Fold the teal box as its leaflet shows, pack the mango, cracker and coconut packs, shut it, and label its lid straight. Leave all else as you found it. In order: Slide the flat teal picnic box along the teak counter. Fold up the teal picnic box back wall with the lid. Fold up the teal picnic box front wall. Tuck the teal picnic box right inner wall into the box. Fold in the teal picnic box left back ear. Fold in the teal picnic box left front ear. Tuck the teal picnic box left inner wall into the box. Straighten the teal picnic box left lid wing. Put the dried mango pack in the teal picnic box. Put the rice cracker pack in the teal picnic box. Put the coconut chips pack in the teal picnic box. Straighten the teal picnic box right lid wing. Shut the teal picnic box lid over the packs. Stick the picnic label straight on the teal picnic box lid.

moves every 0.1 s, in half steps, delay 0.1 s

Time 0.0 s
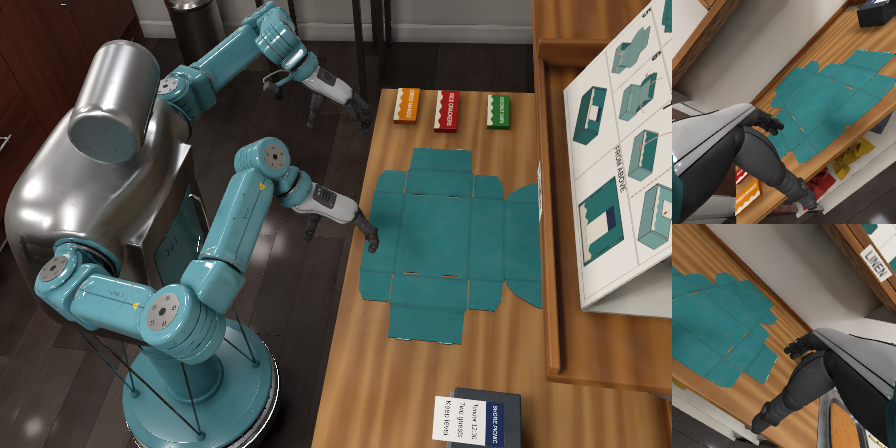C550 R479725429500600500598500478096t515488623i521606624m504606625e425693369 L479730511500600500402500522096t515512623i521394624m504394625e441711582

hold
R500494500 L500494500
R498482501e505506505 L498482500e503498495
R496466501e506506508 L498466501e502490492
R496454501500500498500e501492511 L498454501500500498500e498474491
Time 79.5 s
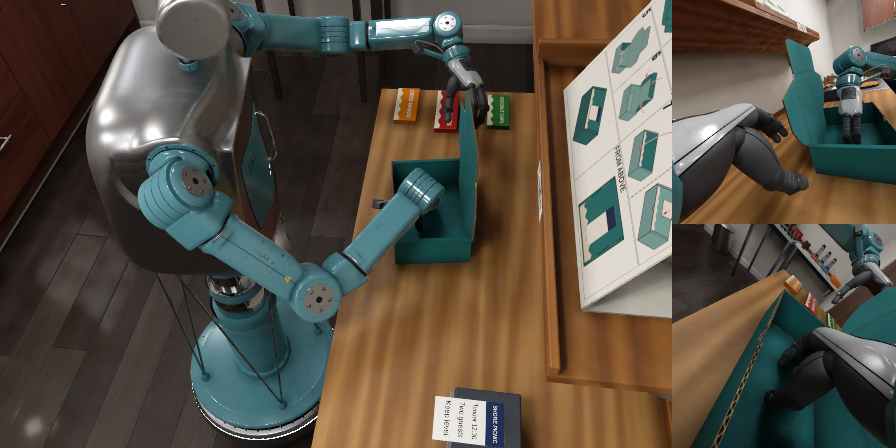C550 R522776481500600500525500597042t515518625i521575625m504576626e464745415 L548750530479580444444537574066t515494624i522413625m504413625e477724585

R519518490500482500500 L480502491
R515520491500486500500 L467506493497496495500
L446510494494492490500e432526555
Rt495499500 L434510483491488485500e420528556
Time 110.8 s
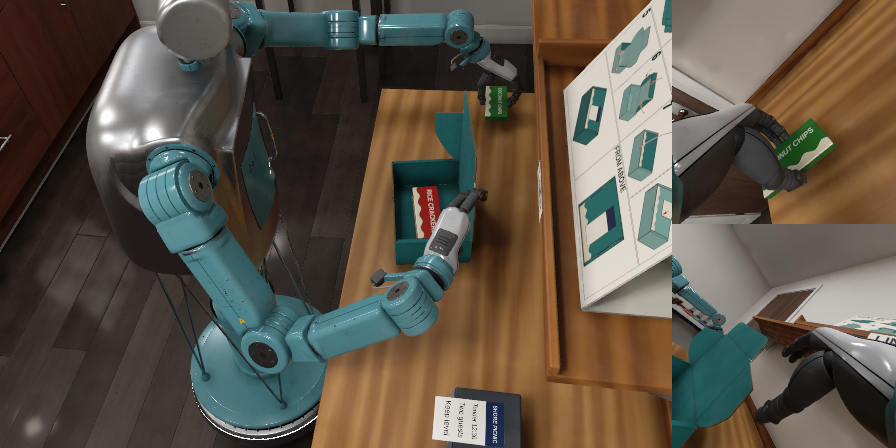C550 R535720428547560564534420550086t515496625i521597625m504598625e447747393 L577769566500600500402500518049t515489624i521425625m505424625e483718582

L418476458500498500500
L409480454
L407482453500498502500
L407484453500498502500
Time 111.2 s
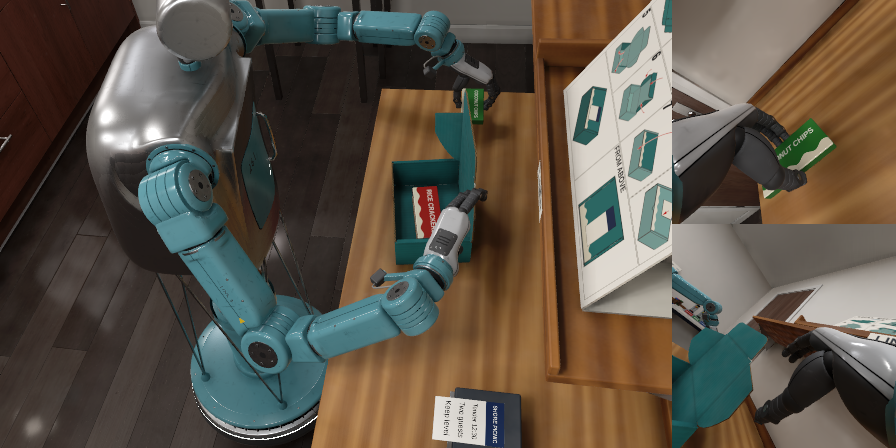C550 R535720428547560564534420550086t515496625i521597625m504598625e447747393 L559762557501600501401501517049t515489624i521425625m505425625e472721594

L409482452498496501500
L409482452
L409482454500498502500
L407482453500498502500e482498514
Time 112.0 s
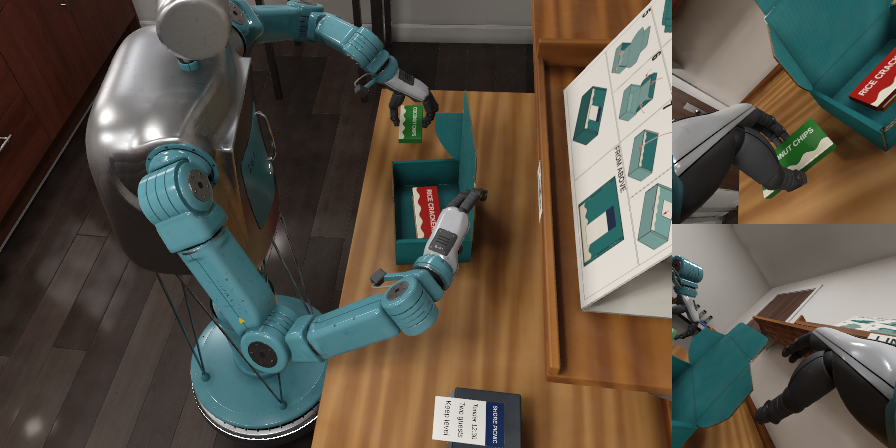C550 R535720428547560564534420550086t515496625i521597625m504598625e447747393 L519755536501600500401501512049t515489624i521425625m505425625e461723603

L453490424500496502500
L473494412500494500500
L488498402502494500500
L501500399501494502500e558522393
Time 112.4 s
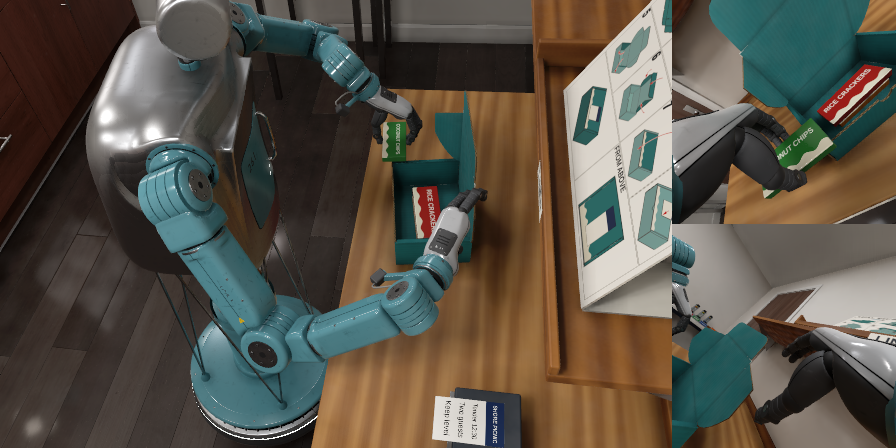C550 R535720428547560564534420550086t515496625i521597625m504598625e447747393 L510753519501600500400501508049t515489624i521425625m505425625e468730591

L511500400500494502500e549510397
L527502404e541502403
L544504408
L553508416
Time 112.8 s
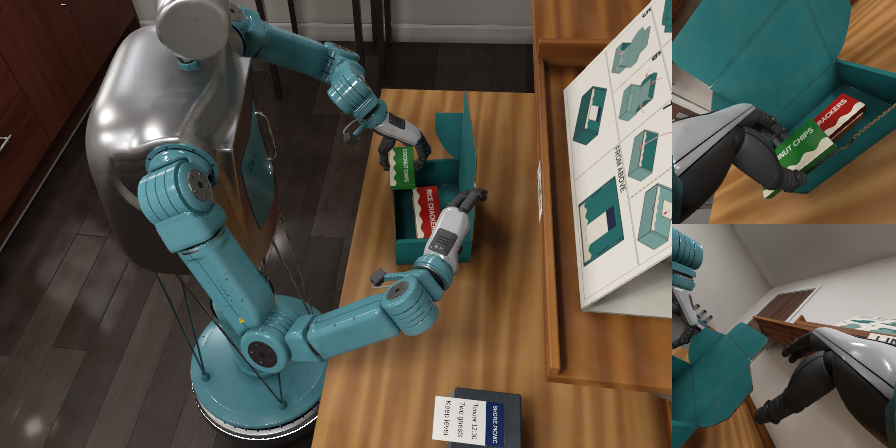C550 R535720428547560564534420550086t515496625i521597625m504598625e447747393 L514753498499600500400499505049t515489624i521425625m505425625e479733568

L551516424
L540534442
L524558463
L511564482
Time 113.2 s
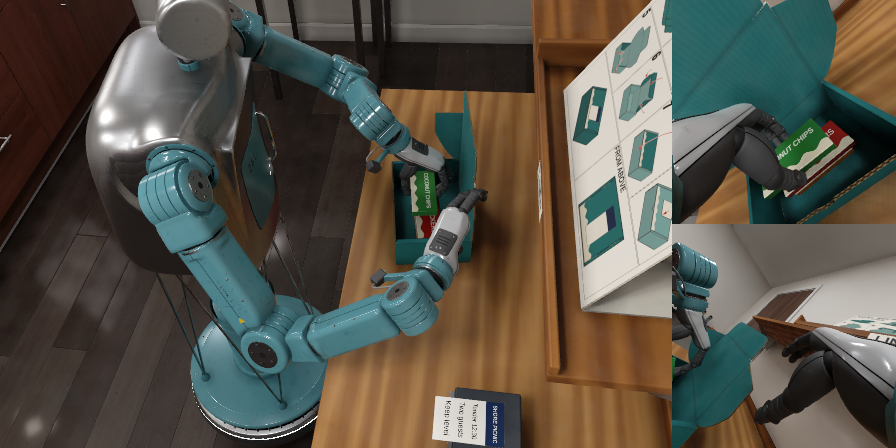C550 R535720428547560564534420550086t515496625i521597625m504598625e447747393 L524759483499600501400499505049t515489624i521425625m505425625e483732553

L503548495t499488499m500504499
L500526500
L500510502
hold
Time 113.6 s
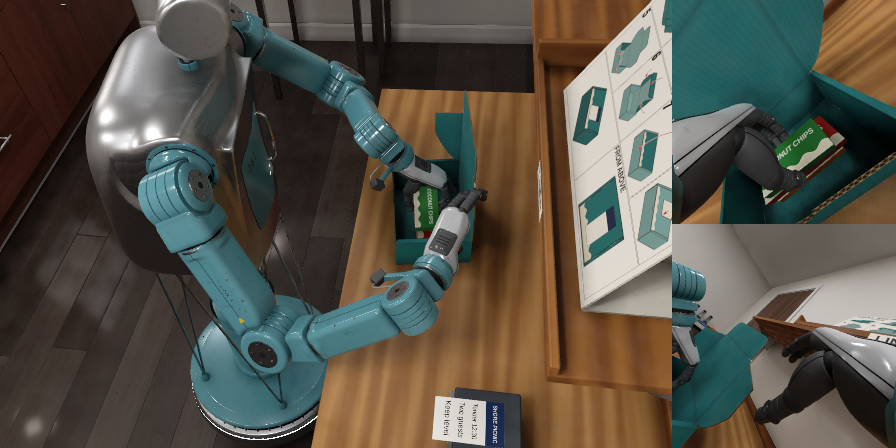C550 R535720428547560564534420550086t515496625i521597625m504598625e447747393 L525767482499600500400499505049t514489624i521425625m505424625e481736552

hold
hold
R512500524 Lt501494500i500503500m500502500
R526500550 Lt501500500i500501500m500501500
R530500559 Lt500501500i500499500m500499500
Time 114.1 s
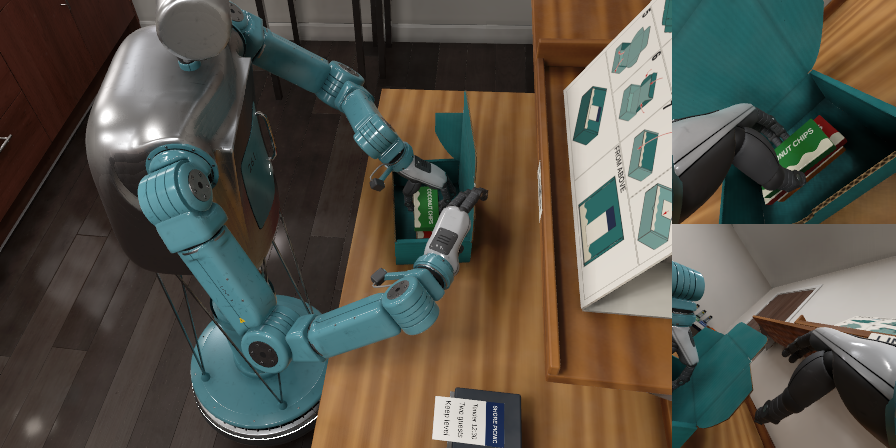C550 R536720429547560564534420550086t515496625i521597625m504598625e448747394 L525767482500600500400500505049t514489624i521425625m505424625e480736552

R527500556 L500502500t500501500i500498500m500498500
R515500553 L500506500t499502500i500498500m500497500
R505500551 L500514500t499502500i500497500m500497500
R502500548 L500524502t500507500i500489500m500490500e497504505
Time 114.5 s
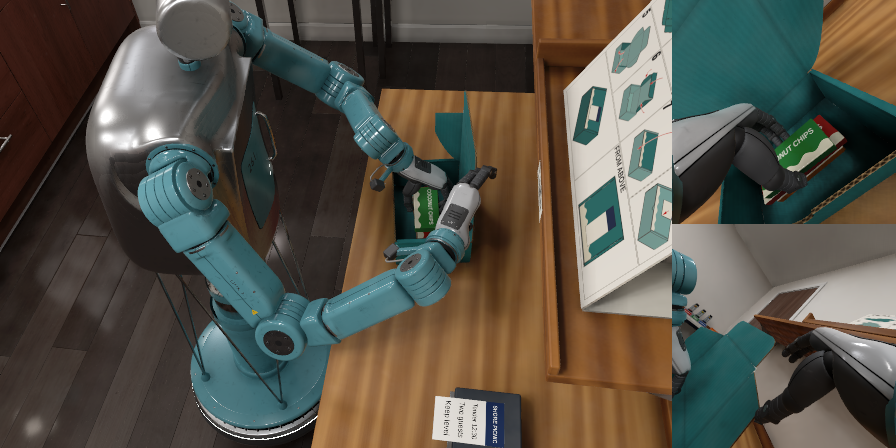C550 R541720442547560564534420550086t515496625i521597625m504598625e453747399 L525768482500600500400500505054t515491624i521423626m504422626e480736552

R503500546 L498532500t501512500i500484500m500485500e495506505
R502500540 L498534500t501514500i500480499m500483500
R500500531 L498530500t501509500i500488500
R501500527 L500528500t500502500i500495500
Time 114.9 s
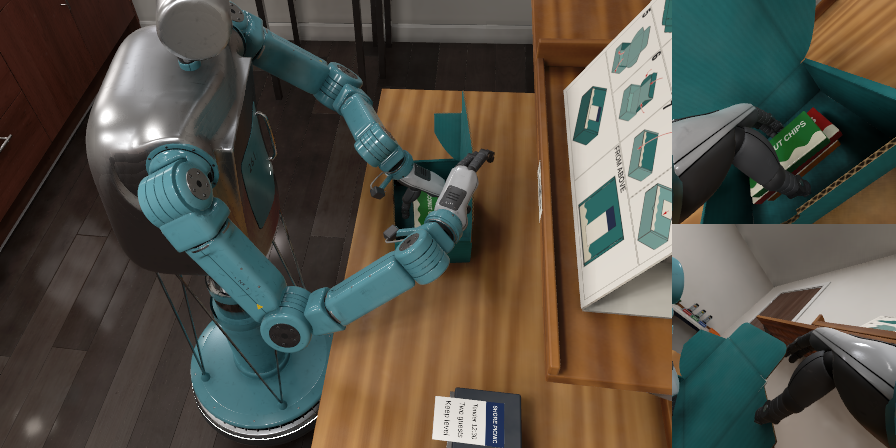C550 R542720452547560564534420550087t515496625i521597625m504598625e454749404 L524774482499600500400499505081t515503625i522406626m504407626e479738553

R502500525500496500500 L500526500
R504502517500484500500 L498522501m500498500
R509504506500472500500 Lm500497501
R506502501499466498500
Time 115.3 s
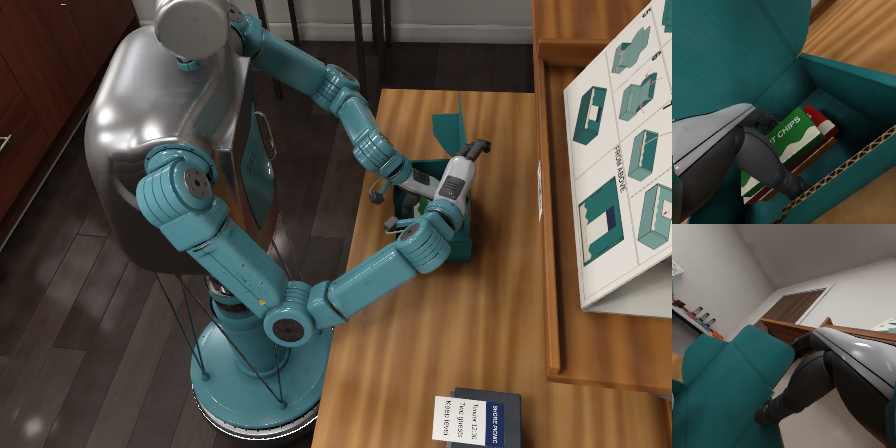C550 R541720457544560567531420552087t515496625i521597625m504598625e456748406 L525777482502600500400502505088t515505625i522401626m504403625e478739553

R500500500498464493500
R494500500498464491500 Lt501498500m501496501
R492502500499464489500t498501500
R489502501497466487500t496502500 Lm501495502
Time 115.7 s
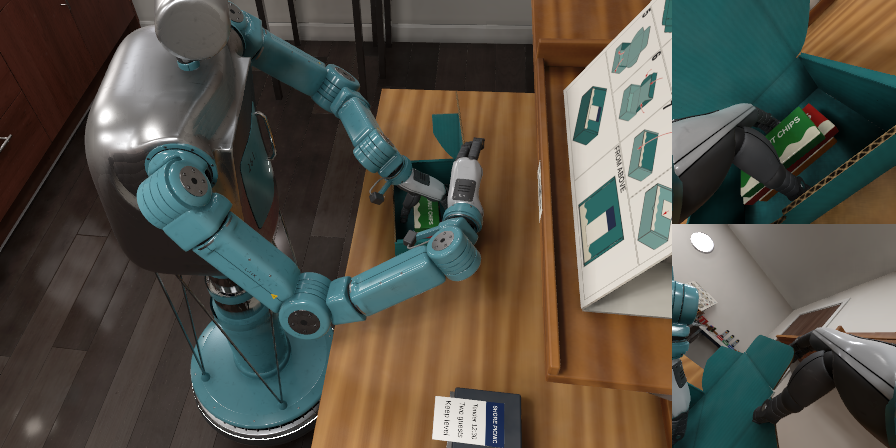C550 R541720458530560574516420558087t517495625i521597625m504598625e464741405 L525777482501600500400502505088t515506624i522401626m504404625e478739553

R489502503495468486500 L500520502t501498500
R489504503489468485500t494503500
R489504503486470484500 L500520502501500504500m501495501
R490506506482474483500t492503500 Lt501497501m501494501
